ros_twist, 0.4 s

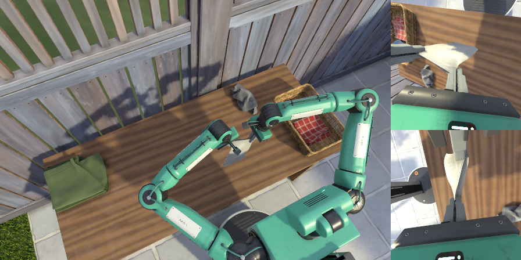R 481 -57 1157, 0 23 -97, 100 -1 -1, 3. L 505 44 1158, -1 -34 -94, 1 94 -34, 2. Base. Camera 139 410 2326, 38 -20 -90, -44 -90 1

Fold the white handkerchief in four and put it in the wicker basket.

right_twist: {linear: {x: 0.000, y: 0.000, z: 0.000}, angular: {x: 0.00, y: 0.00, z: 0.00}}
right_gripper: {position: 0.005}
left_twist: {linear: {x: 0.000, y: 0.000, z: 0.000}, angular: {x: 0.00, y: 0.00, z: 0.00}}
left_gripper: {position: 0.002}
cmd_vel: {linear: {x: -0.004, y: -0.320}, angular: {z: -0.003}}
